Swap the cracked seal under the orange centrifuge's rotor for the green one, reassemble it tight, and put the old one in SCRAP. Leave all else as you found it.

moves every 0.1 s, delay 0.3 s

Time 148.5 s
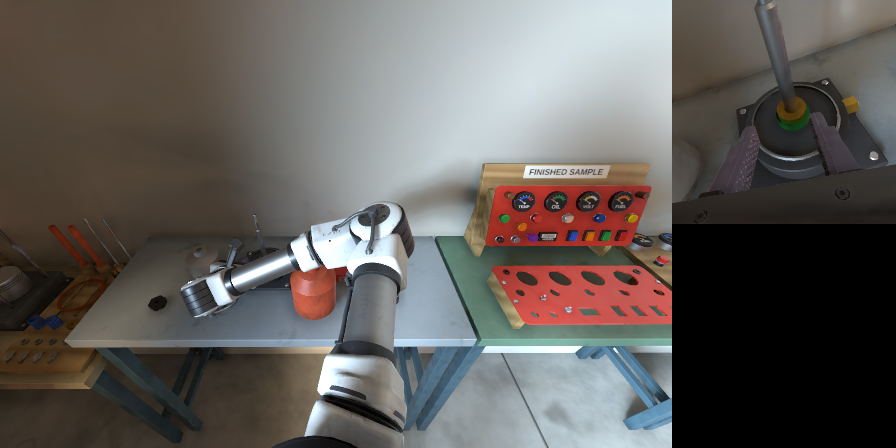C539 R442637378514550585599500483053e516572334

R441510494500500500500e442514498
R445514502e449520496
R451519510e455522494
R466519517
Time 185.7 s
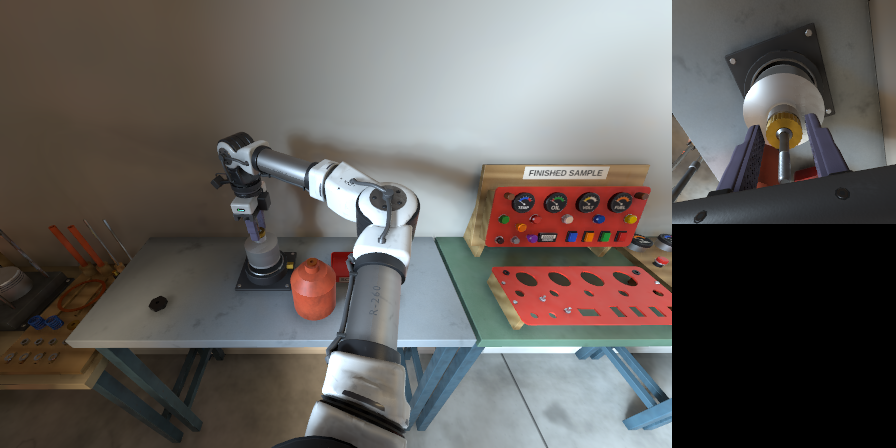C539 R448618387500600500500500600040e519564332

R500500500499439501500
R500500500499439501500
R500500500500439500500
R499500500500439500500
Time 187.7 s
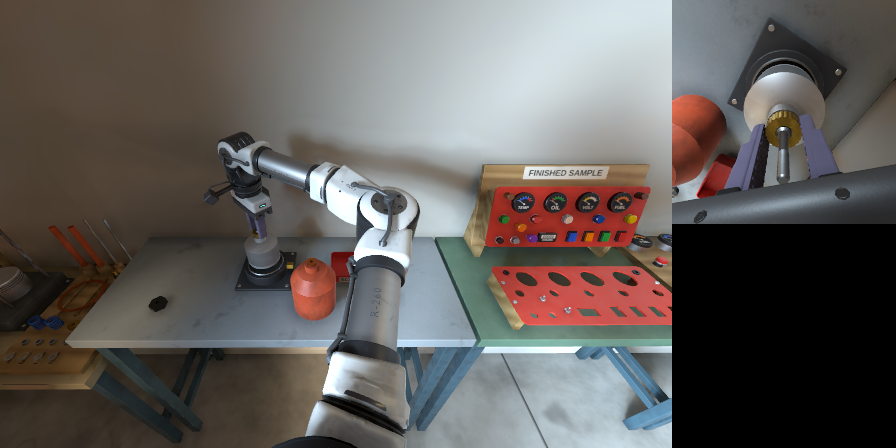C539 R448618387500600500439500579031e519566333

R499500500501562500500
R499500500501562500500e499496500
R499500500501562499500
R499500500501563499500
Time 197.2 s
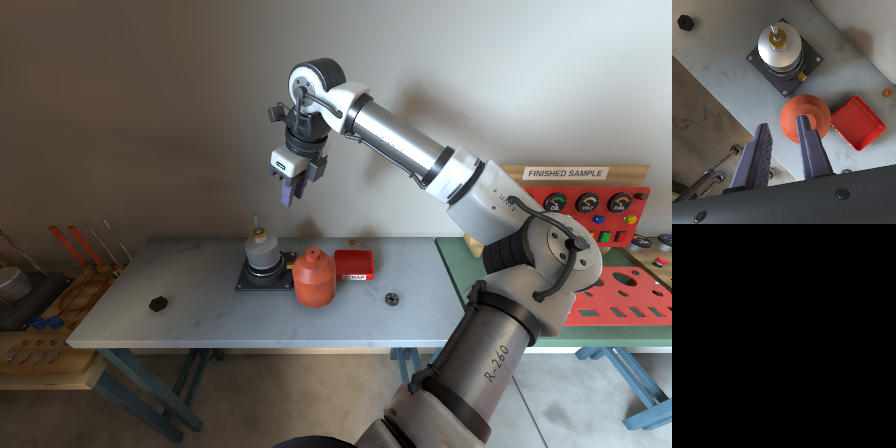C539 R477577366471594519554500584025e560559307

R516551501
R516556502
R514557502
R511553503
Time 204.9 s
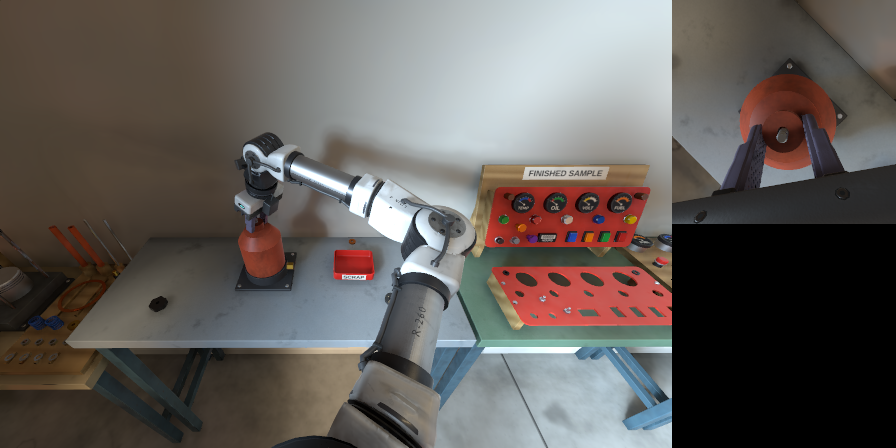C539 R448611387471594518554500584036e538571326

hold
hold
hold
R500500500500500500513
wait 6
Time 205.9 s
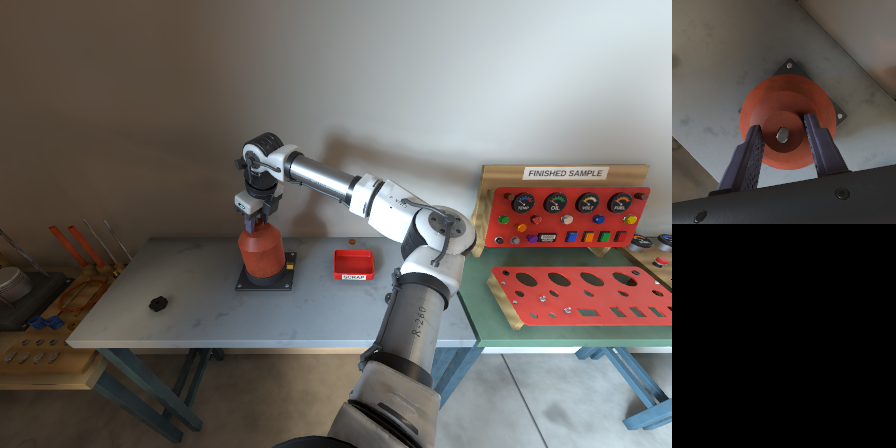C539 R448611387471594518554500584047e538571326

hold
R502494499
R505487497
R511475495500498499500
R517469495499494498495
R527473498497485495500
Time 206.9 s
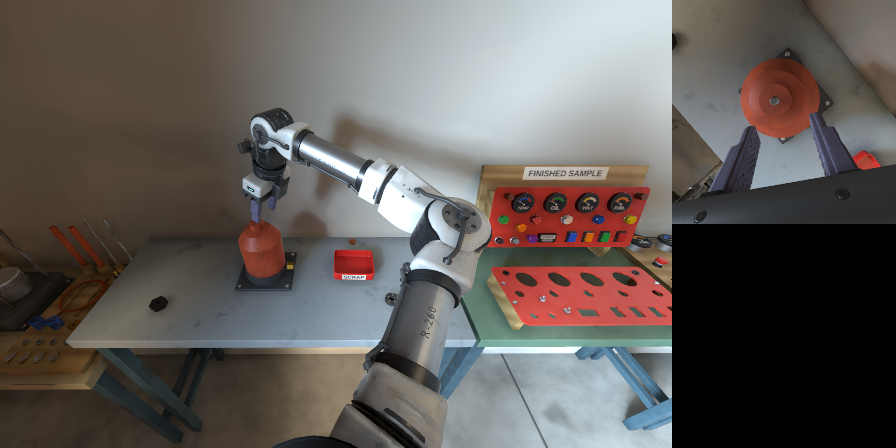C538 R456599385473596512542500591044e541565324

R548529520501457483500
R546534522503459484500
R544536523505460486500
R542538524507461488500
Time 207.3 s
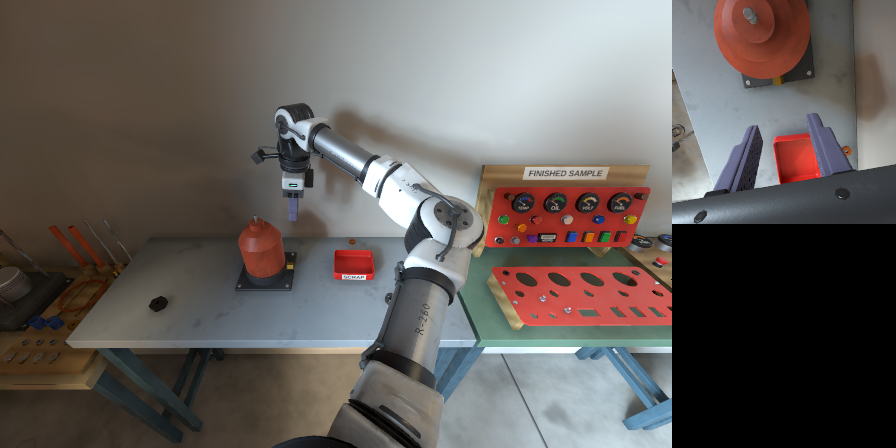C539 R475605391491600499486499599044e539565325

R540539525509462489500
R538539526510462490500
R535540527511462491500
R532542527513461493500
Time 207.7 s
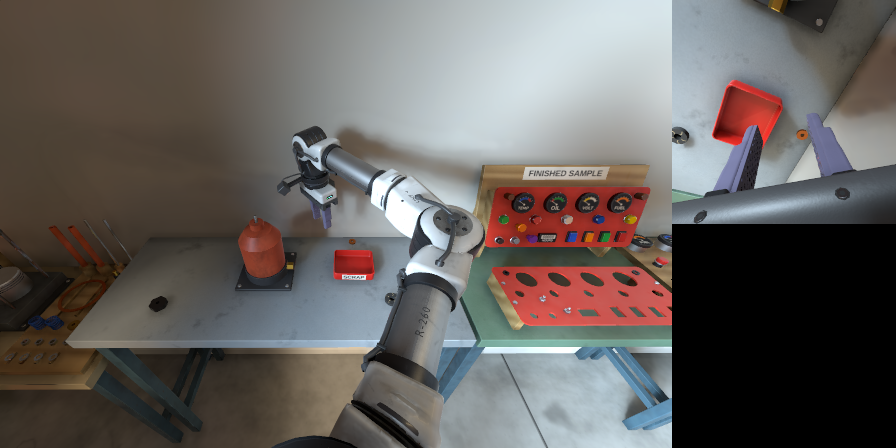C539 R492619400509599508436500577044e541569324

R529542526514461495500
R524539524513465497500
R519534521510472499500
R512527516507482500500
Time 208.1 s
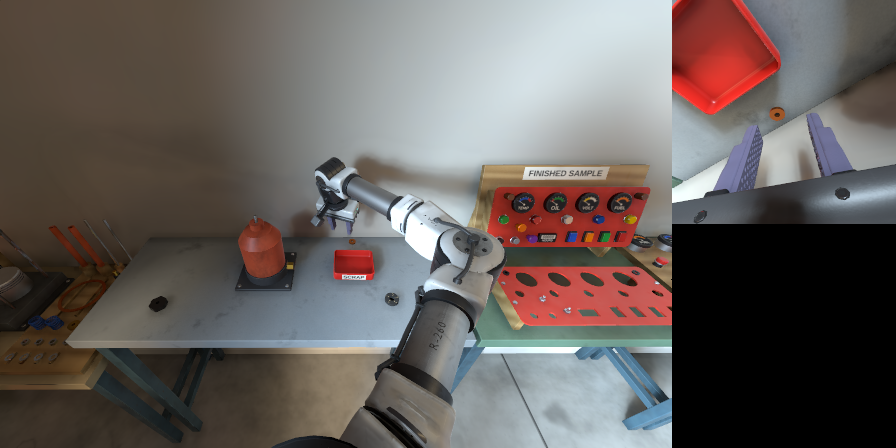C539 R506636411511595529406500534044e549576320

R507519510504491500500
R501509505
hold
R500499500500500500500
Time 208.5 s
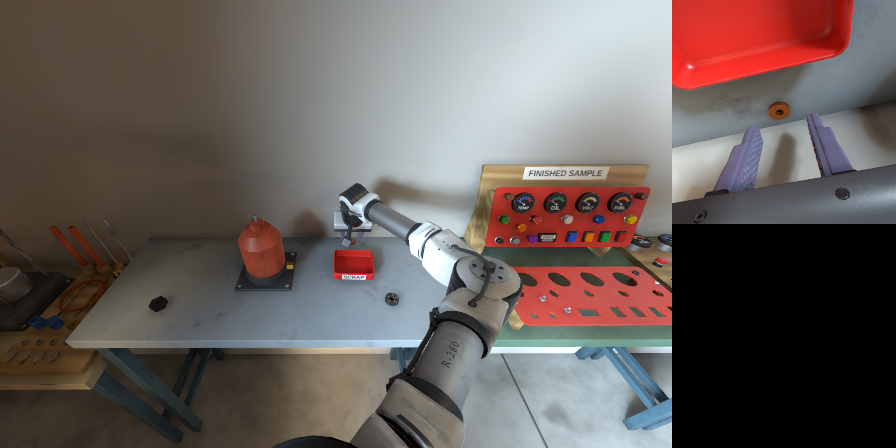C539 R513649419500590543400500501044e556586315

hold
hold
R501504501
R502507503
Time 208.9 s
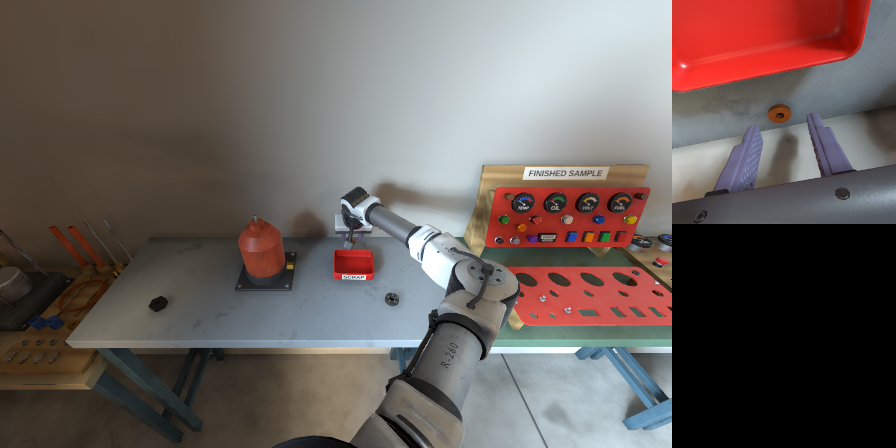C539 R513650419500590544400500499044e556588315

R502510504
R501509504
R500508503
R500506503
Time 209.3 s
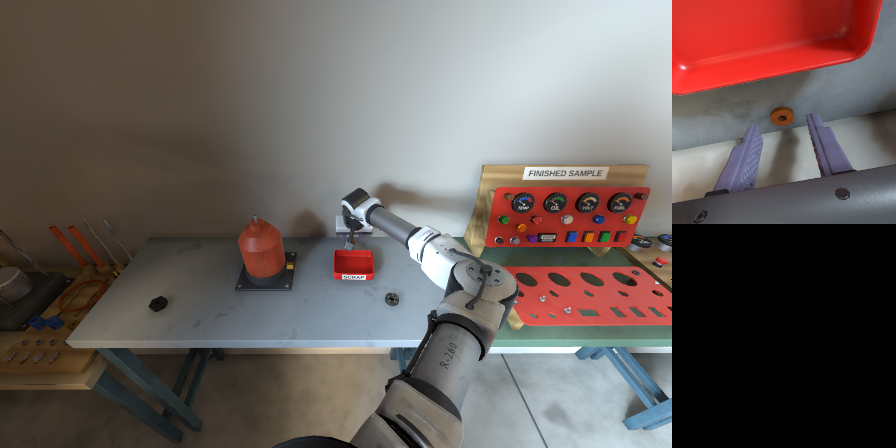C539 R514652420500590544400500499044e556588315

hold
hold
R500500500
R500500500500500500468
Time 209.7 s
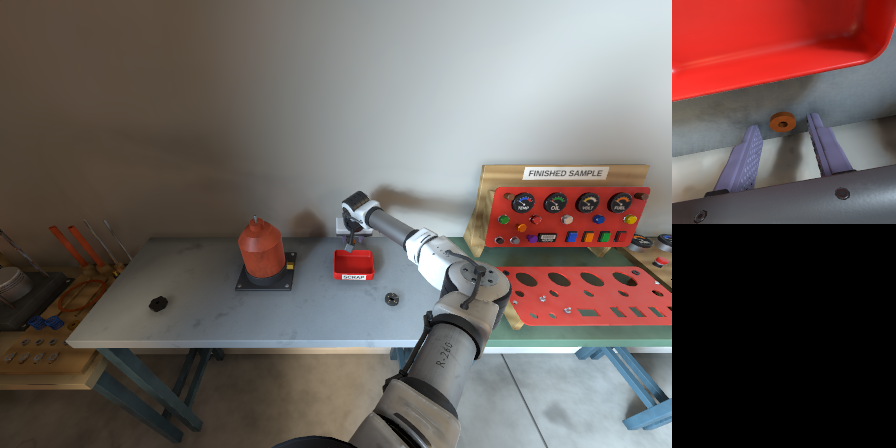C539 R514655422500590544400500499044e554590316

hold
hold
hold
hold
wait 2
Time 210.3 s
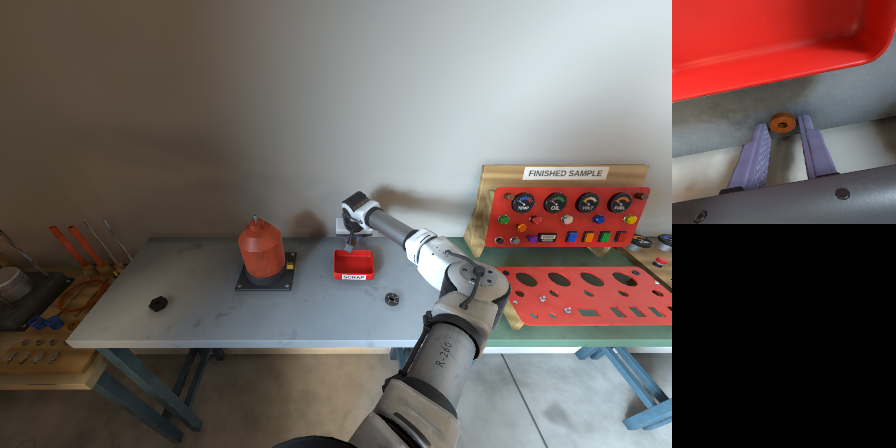C539 R514655422500590544400500499023e554590316

hold
R500495497
R499489494e505497496
R494479490500501500500e507492494
R486472488500503500500
R477465485500504500500
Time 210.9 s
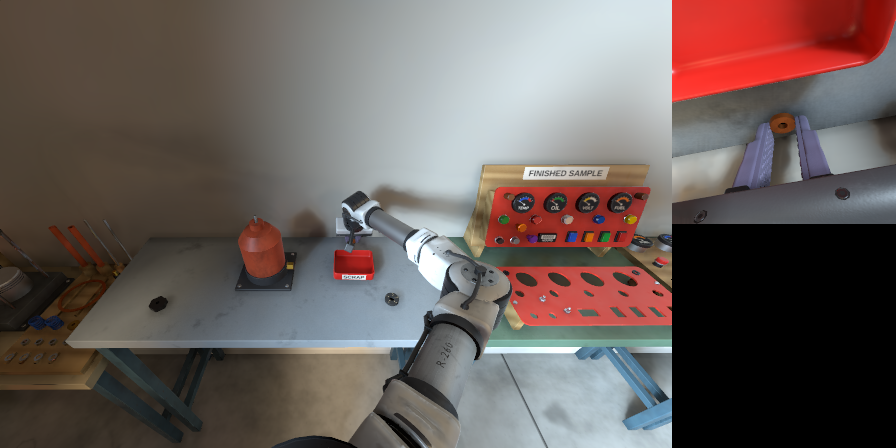C539 R514654421500590544400500499022e554590315

R470462483500506500500
R466461481500507500500
R464462481500507500500
R463463482500507500500
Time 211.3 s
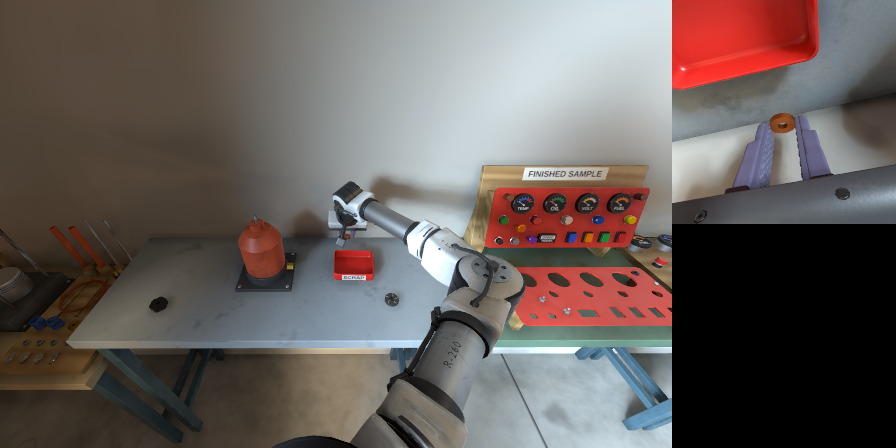C539 R508643416501590544400500503022e556585314

R463463483500507500500
R462464483499506500500
R462465483499506500500
R461466482500507500500e477482512
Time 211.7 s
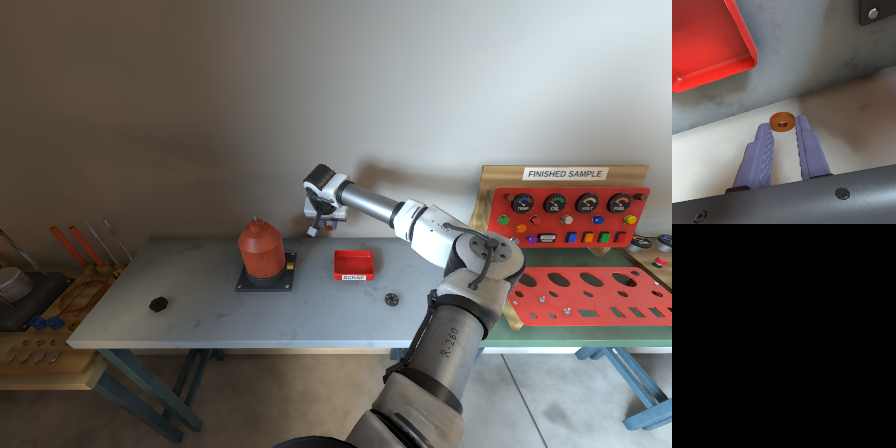C539 R493627408506590544401500514022e553575317

R460466482500507500500
R459467482500507500500
R459468482500507500500
R457470482500508500500
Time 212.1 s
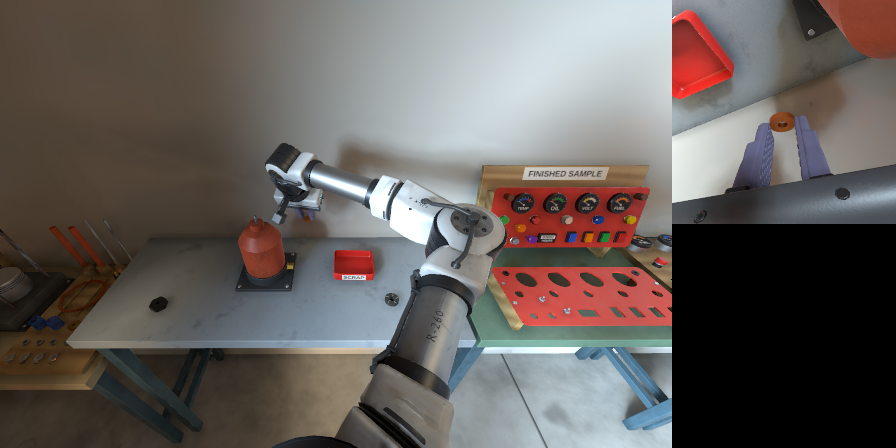C539 R478613401510590543403500523022e545566321

R457473482500508500500
R460481483500508500500
R466489485500506500500
R478500490500504500500
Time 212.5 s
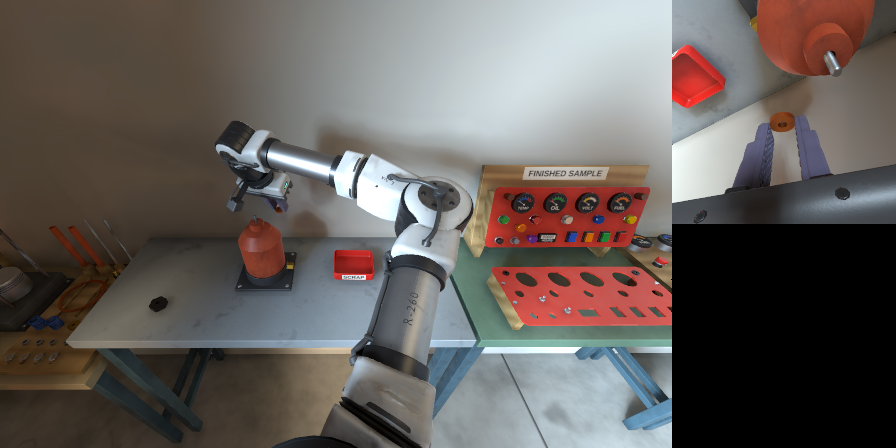C539 R461600393514590541405500533022e533558326

R489507495
R496508499500501500500
hold
hold
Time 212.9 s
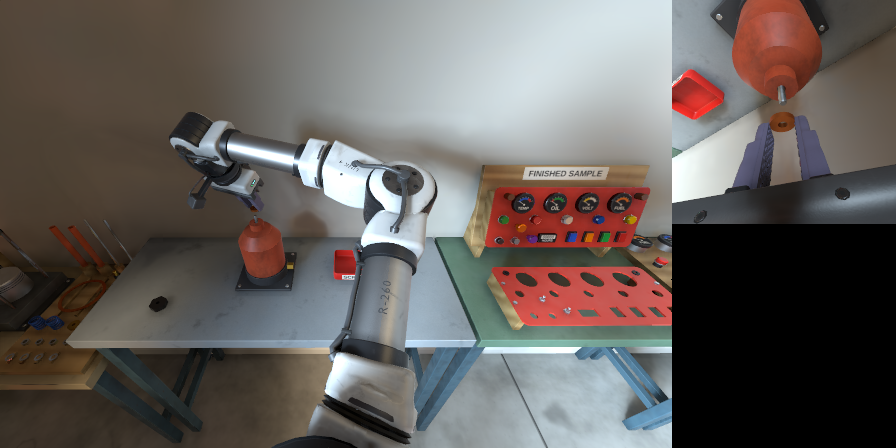C539 R449597388517590540408500540022e522554329

hold
R501503500
R501506500
R500507500
R500506500
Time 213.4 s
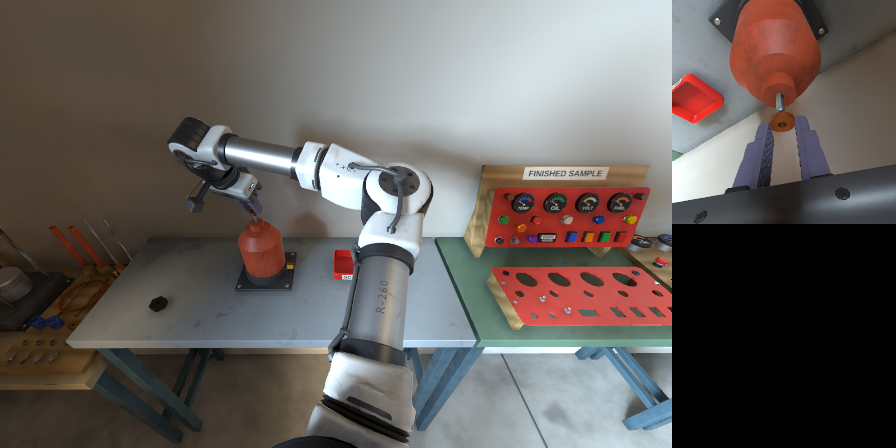C539 R448598388518590540409500540022e521554329

R500505500
R500504500
R500503500
hold
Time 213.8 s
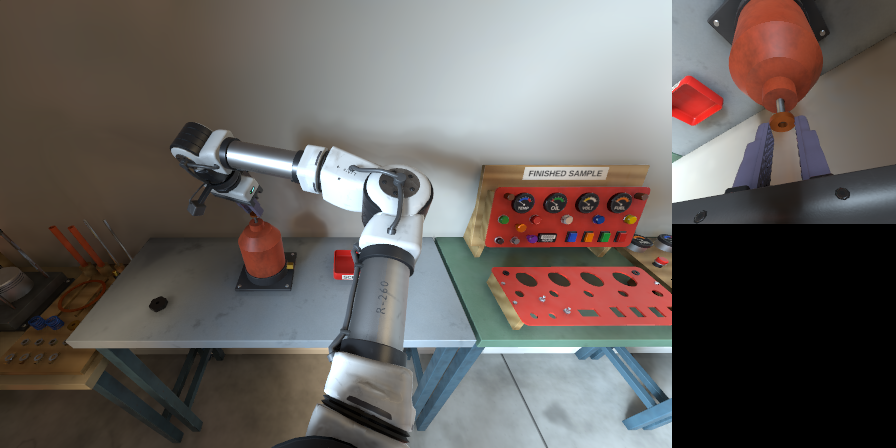C539 R448601388518590540408500540022e521556329

hold
hold
R500503500
R500506500
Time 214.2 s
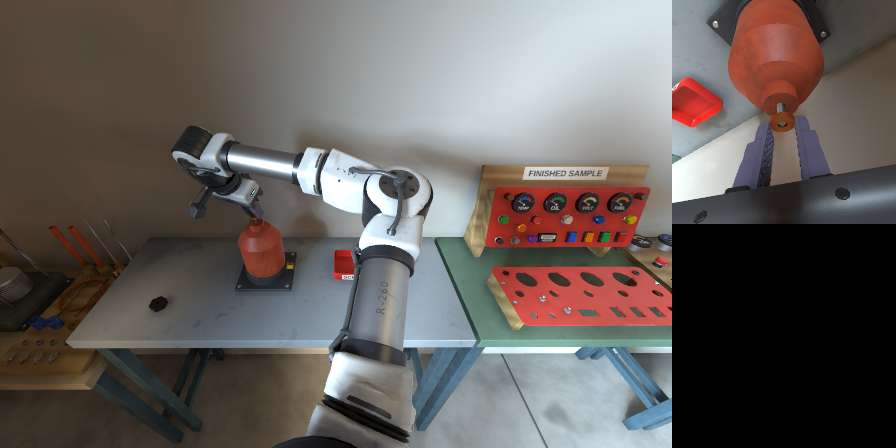C539 R448602388518590540408500540022e521556330

R500509499
R500510500
R500508500
R500506500
hold
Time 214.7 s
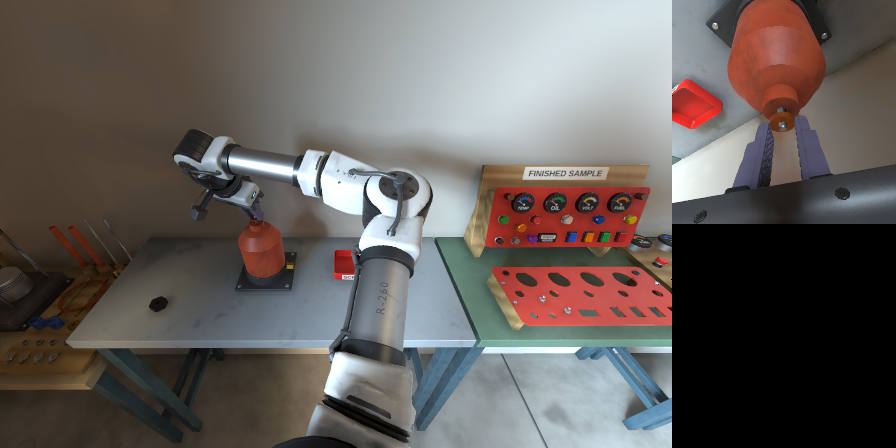C539 R448604388518590540408500540022e521557330

hold
R500502500500500500514
hold
hold
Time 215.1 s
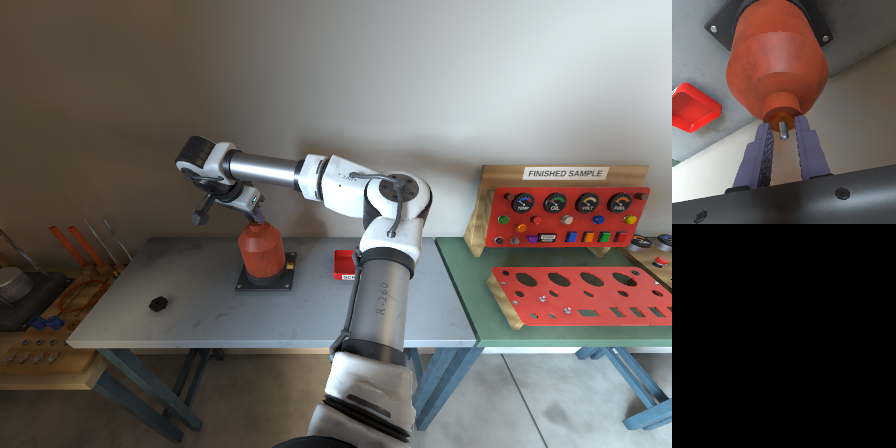C538 R448606388517590540409500540022e521558330

hold
hold
hold
hold
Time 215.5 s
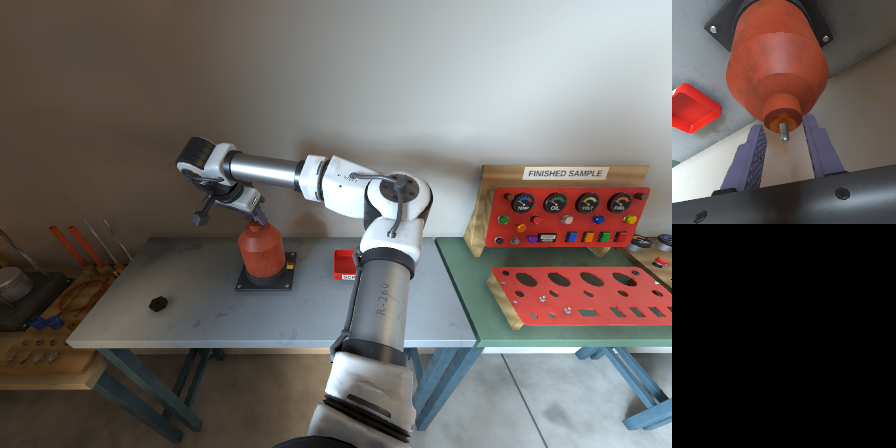C539 R448607388517590540409499540036e522558330

hold
R499493497
R497486494
R491481489499501500500
R484483484498502501526
R471494479495505502500e476501506
R460507476493507503500
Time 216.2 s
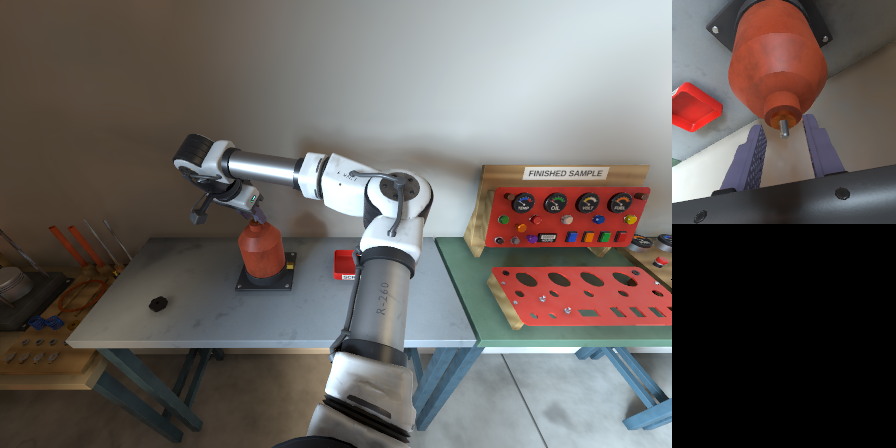C539 R448604387517590540409500540036e521557330

R453521476491509504500
R452527477491509505500
R452531478492508505500
R453533479493508505500
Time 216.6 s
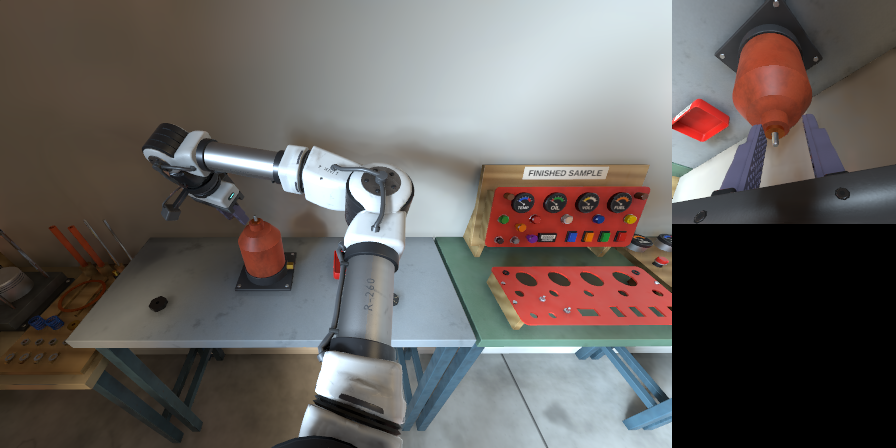C538 R437601379517592534411500546040e513556332

R453535480493508505500
R454536481493508505500
R455537482494507505500
R456538483494507506500
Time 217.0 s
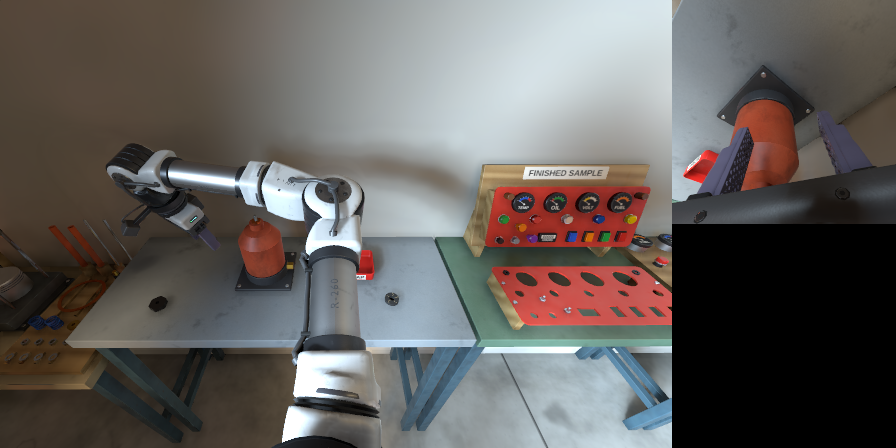C539 R418613370515597521417500556062e497563335

R456539483494508506500
R458541484494508506500
R461541485494508506500
R467539488495507506500
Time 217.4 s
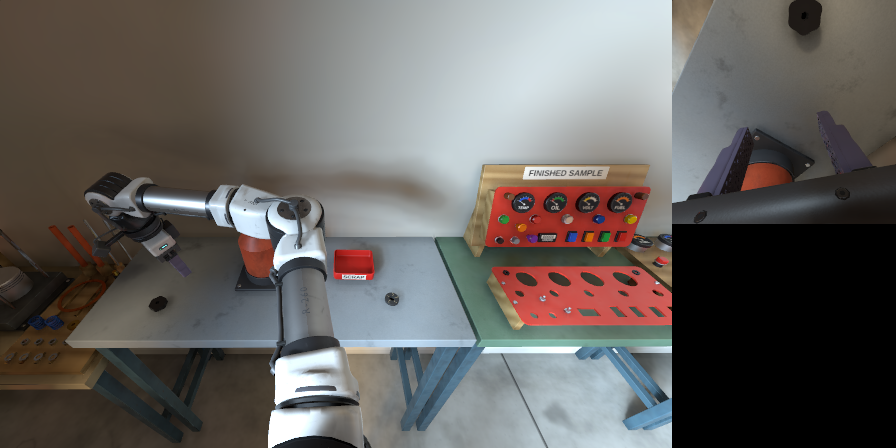C539 R400628363509599510424500565062e482573335

R477531492497504505500
R487522495499502503500
R495510498
hold
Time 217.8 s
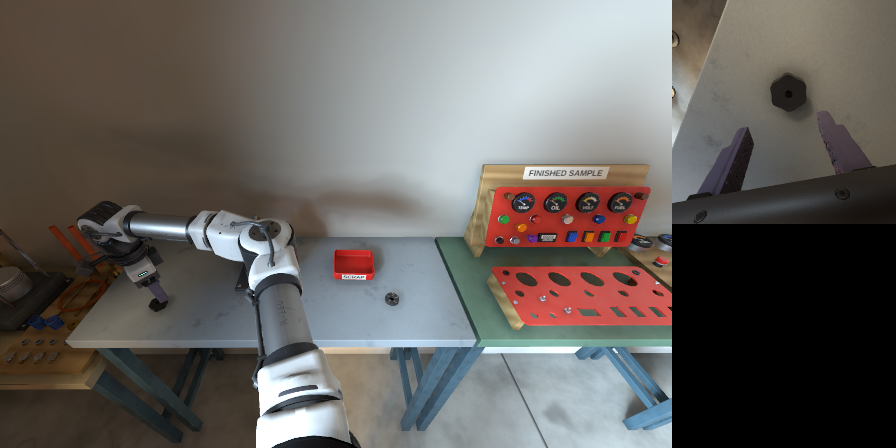C539 R384644357502600501431501573062e470583333

hold
hold
R500500500
R500501500500502500500
R500503501500505500500
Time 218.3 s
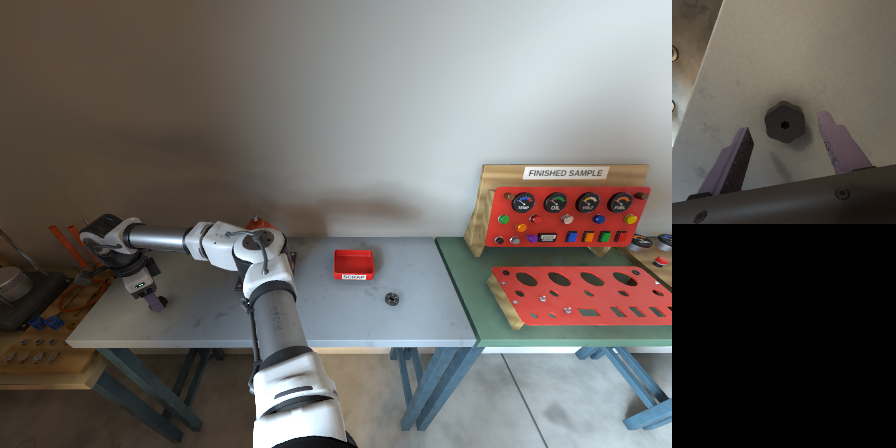C539 R381649356500600500433500574062e468587332

R500506501500508500500
R500510501500509500500
R500512500500507500500
R500512500
R500509500
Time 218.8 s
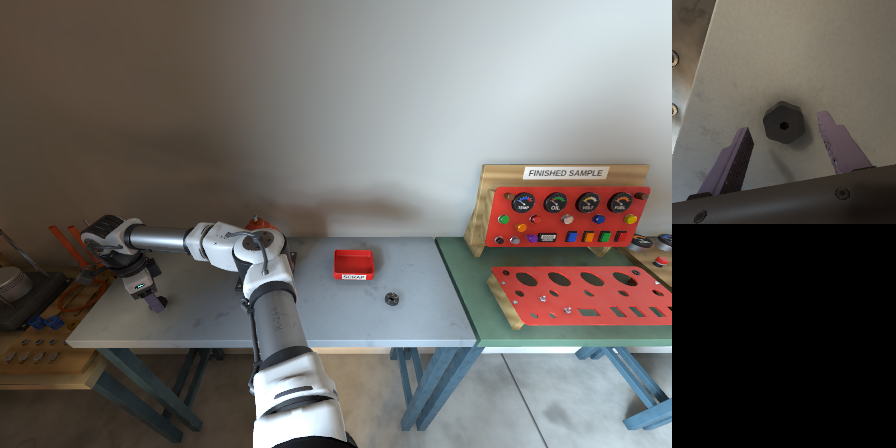C539 R381651356500600500437500578062e468587332

hold
hold
hold
R500500500500500500466
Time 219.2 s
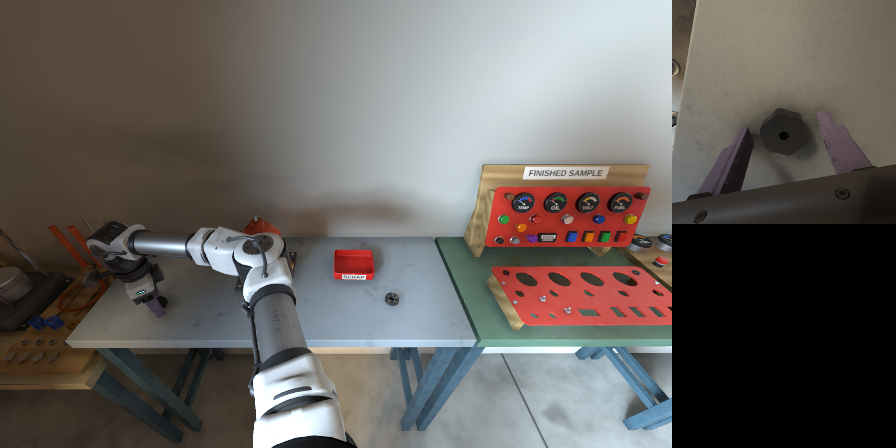C539 R381655356500600500442500582062e468590332

hold
hold
hold
hold
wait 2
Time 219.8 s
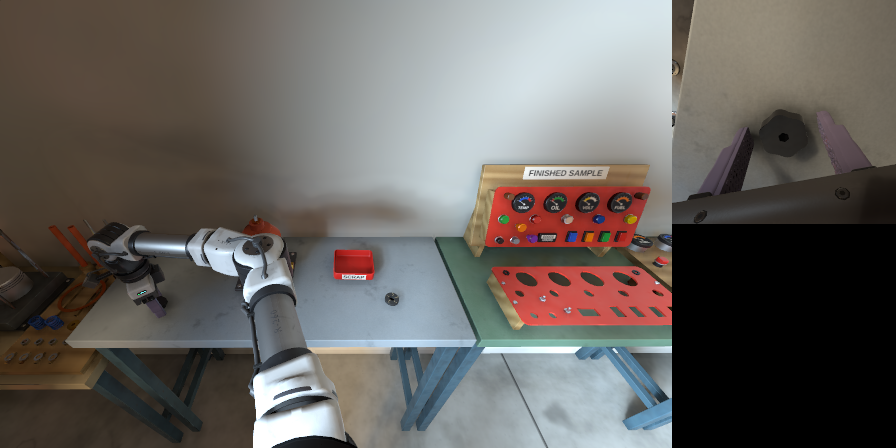C539 R381655356500600500442500582055e468590332

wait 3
R500493500
R501485501
R505472503500497500500e507490502
R511463505500493500500
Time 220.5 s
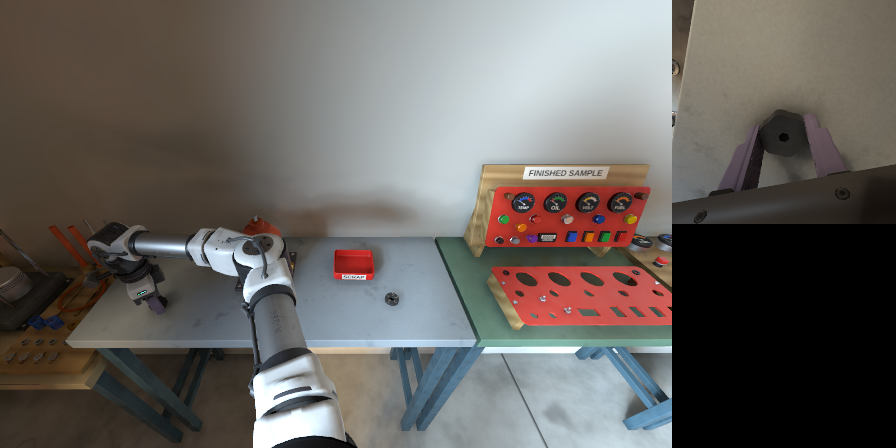C539 R381655356500600500442500582039e468590332

R520456510500488500500
R527456512500483500500
R532456515499479500500
R535459516499477499500
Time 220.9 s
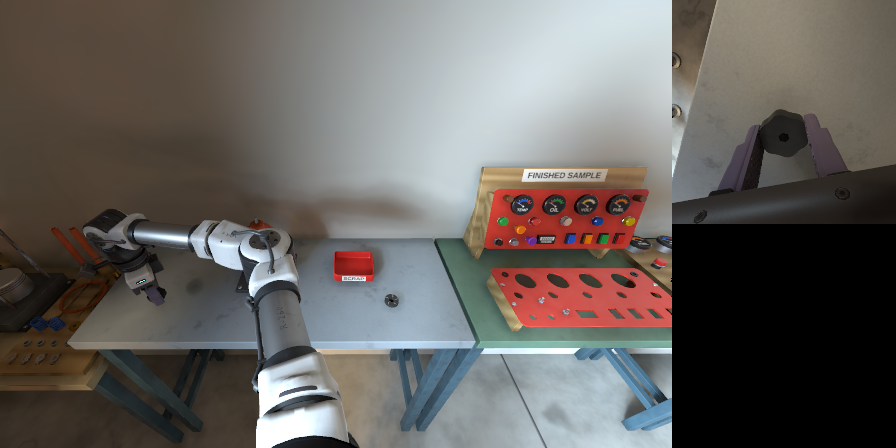C539 R384645357500600500437500578039e470587333

R537461518499477499500
R538463518500477499500
R540464519500478500500
R541466519500478500500
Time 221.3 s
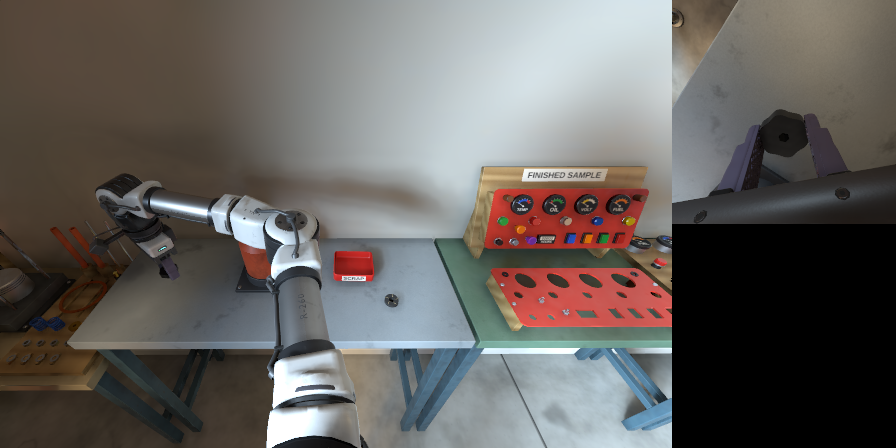C539 R397628363500600500417500556039e481579336

R542468519499478500500
R542470520499477499500
R543471521499476500500e528480494
R544473521500475500500e528480493
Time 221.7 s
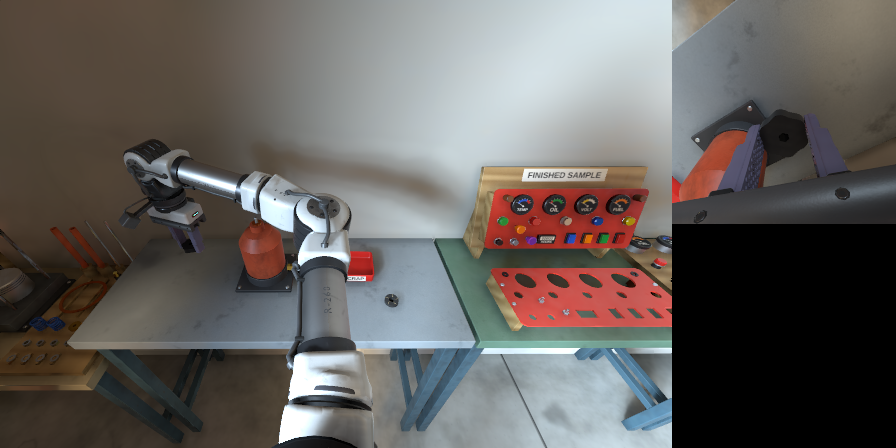C539 R413614371500600500404499528039e494571336

R546475521500472500500
R545479520500471500500
R541489519500473499500
R534497516500478499500
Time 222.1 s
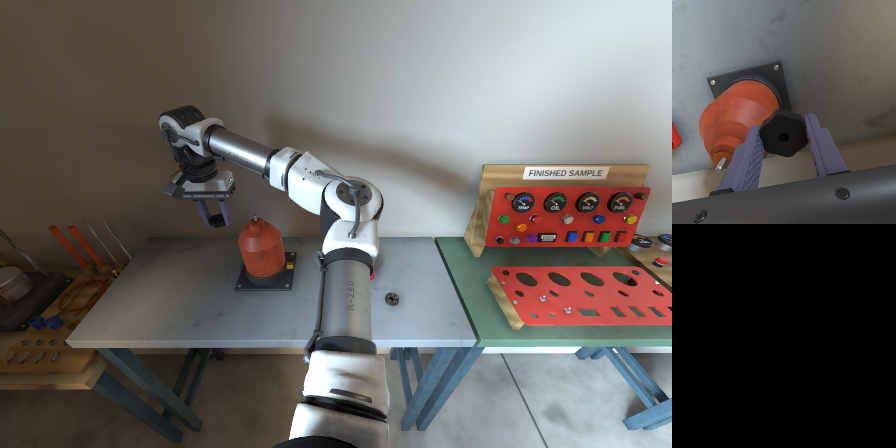C539 R430601379499600500400499495039e505563335

R522505511500485499500
R512510505500492500500
hold
R501504501
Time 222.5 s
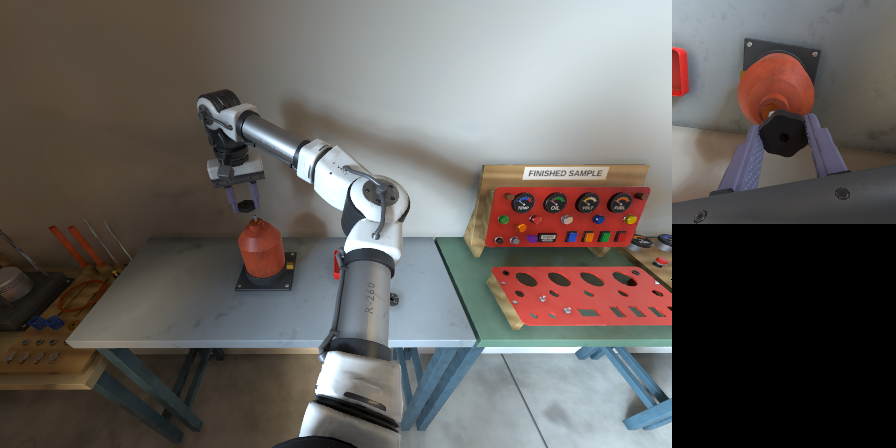C539 R446597386500600500408500461039e514561333

hold
R500500500
hold
R500501500
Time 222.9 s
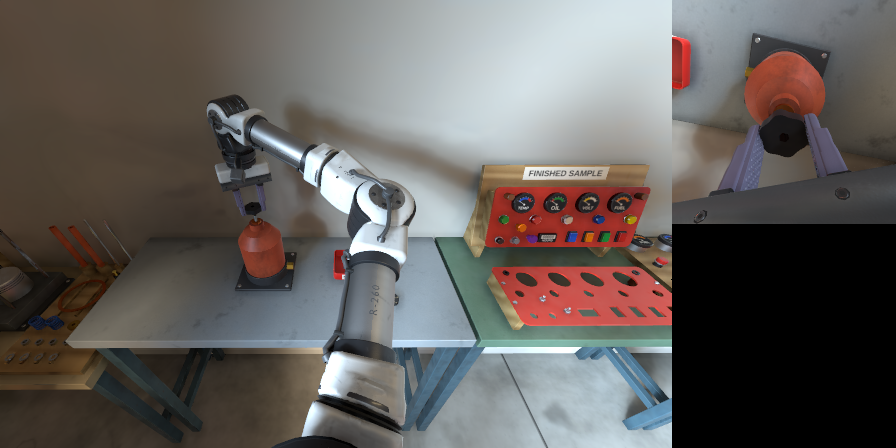C539 R448599387500600500410500457039e517563333

R500504500
R500507500
R500508499
R500507500
R500507500
R500506500
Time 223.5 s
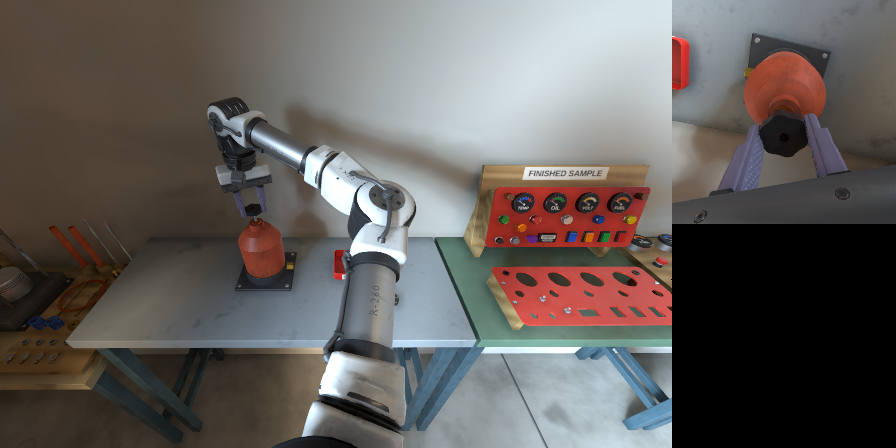C539 R448601387500600500410500457039e517564333

R500506499
R500504500
hold
hold
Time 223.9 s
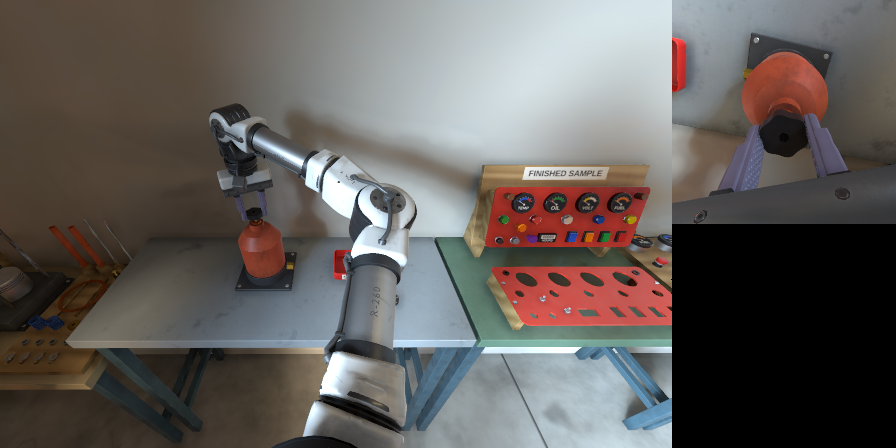C539 R448604387500600500410500457039e518565333

R499501500500509500500
R499501500500519500500
R499501500500530500500
R500501500500539500500
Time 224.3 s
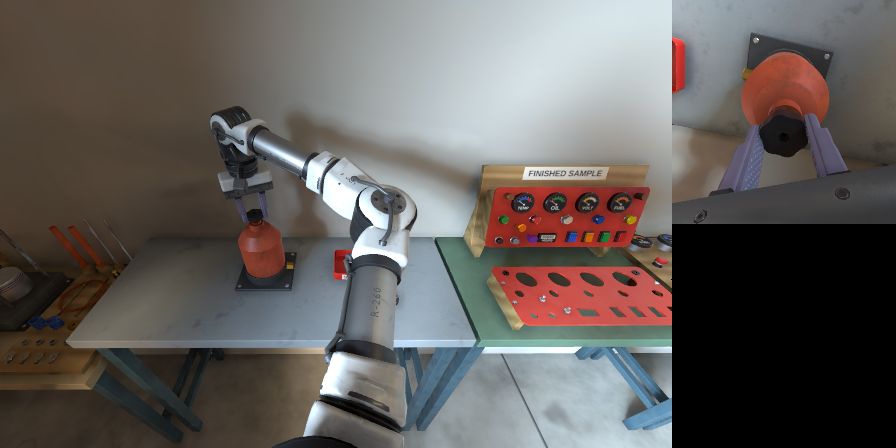C538 R448605387500600500410500457039e518566333

R500501500500549500500
R500501500500557500500
R499501500501562500500
R499501500501563500500
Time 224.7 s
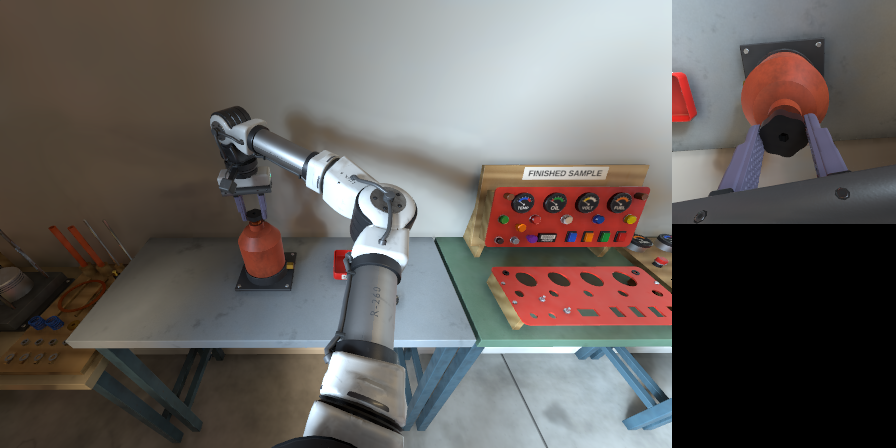C539 R448605387500600500400500493039e518565333

R499501500501563500500
R500501500501563500500
R500501500501563500500
R500501500501563499500
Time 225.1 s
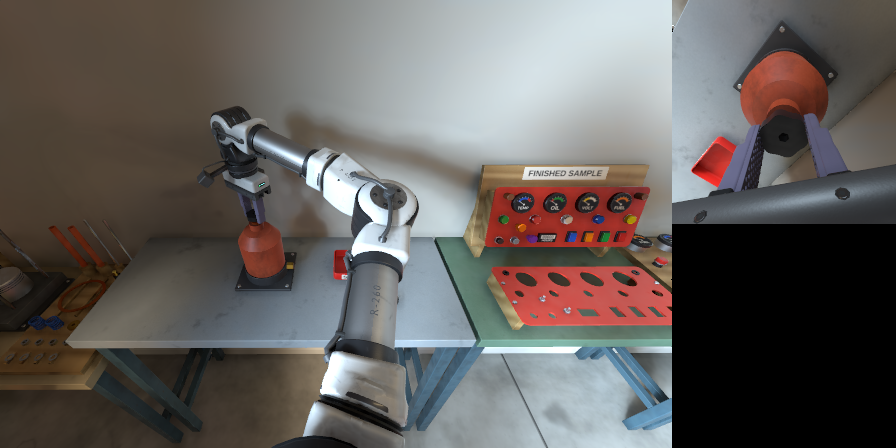C539 R448605387500600500427500568039e518563332

R500501500501563499500
R499501500501564499500
R500501500501564500500
R500501500501563500500
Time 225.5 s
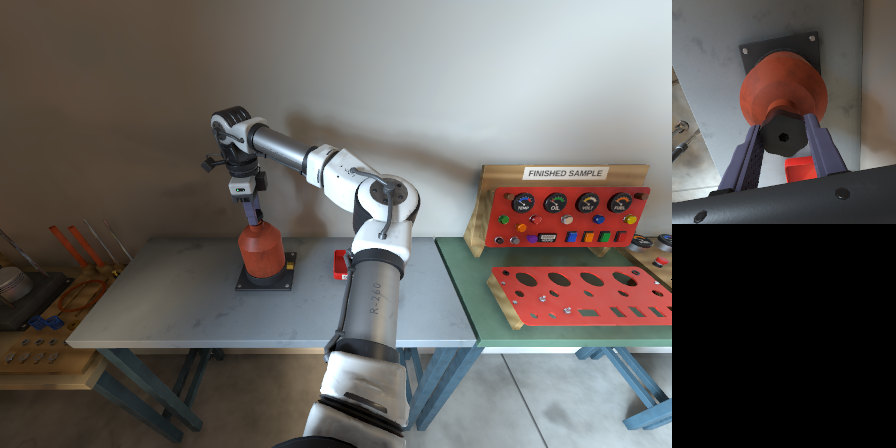C539 R448605387500600500505500600039e518560332

R500501500501563499500
R500501500501563499500
R500501500501563499500
R500501500501563499500
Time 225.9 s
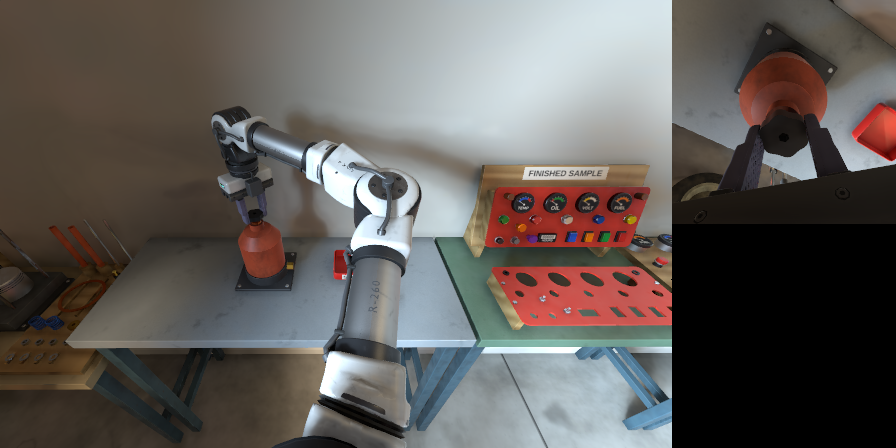C539 R448605387499600500580501560039e518557331

R500501500500563499500
R500501500500563499500
R500501500500563499500
R500501500500563499500e498499500
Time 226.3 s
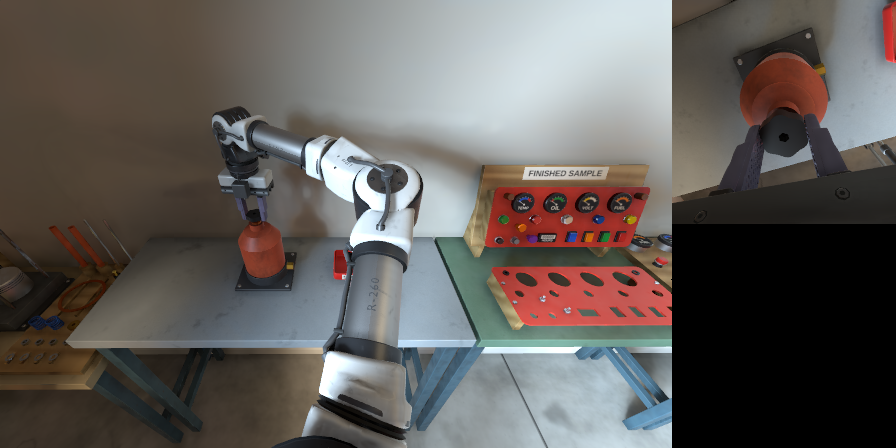C539 R448605387499600500598501478039e518553330

R500501500500563499500e499504502
R500501500500560499510
R500501500500540499500
hold
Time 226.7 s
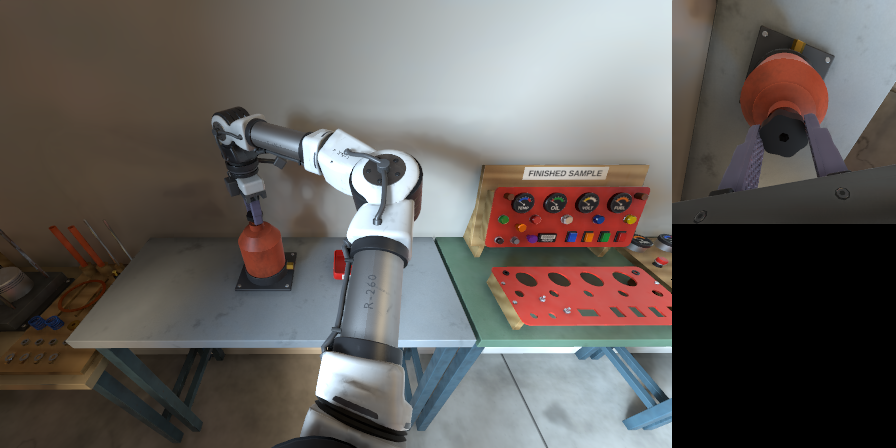C538 R448605387499600501547501412039e517550329

hold
hold
hold
R501500500500496500500
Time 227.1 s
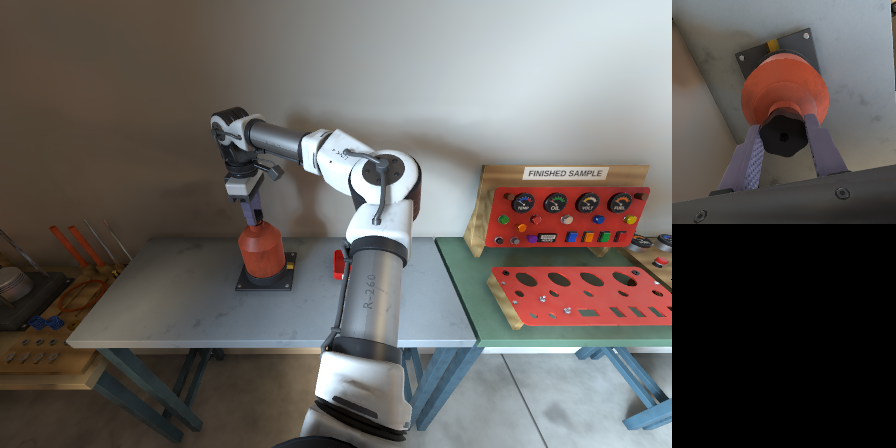C538 R448605387500600501491501400039e517550329

R500500500499476500500
R500500500499453500500
R500500500499440500500
R500500500500437500500
